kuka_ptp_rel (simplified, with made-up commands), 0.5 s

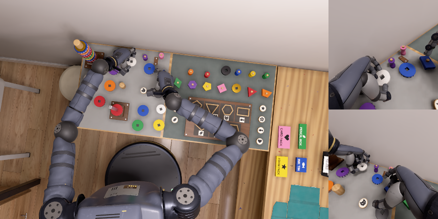R joints 52 50 -68 110 34 -56 88, 570 -150 95, 10 45 -89, 97 -24 -1, 50, tips 17 3 124, 15 91 126, 6 43 74, -10 40 66, -22 39 60. L joints 60 4 -59 44 69 -47 4, 680 -50 39, -17 -33 -93, -88 47 0, 26, tips 16 -19 107, 16 -75 108, 6 -44 66, -9 -40 59, -21 -41 53. Torso joints 727. Base. Camera 333 -174 1458, 7 -1 -100, -9 -100 0

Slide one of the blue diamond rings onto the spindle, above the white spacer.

R: PTP_REL {A1 2.39, A2 -11.81, A3 -3.98, A4 -20.13, A5 -1.00, A6 4.77, A7 -6.46}
R: GRIP(49.0)
R: SET_thumb({thumb_x -1.0, thumb_y 0.1, thumb_z -0.4})
L: PTP_REL {A1 -0.13, A2 13.39, A3 2.08, A4 31.79, A5 -5.68, A6 -13.27, A7 19.44}
L: GRIP(11.1)
L: SET_middle({middle_x 0.0, middle_y -1.1, middle_z -2.4})
L: SET_ring({ring_x -0.4, ring_y -0.8, ring_z -0.9})
L: SET_little({little_x -0.4, little_y -0.4, little_z -1.0})
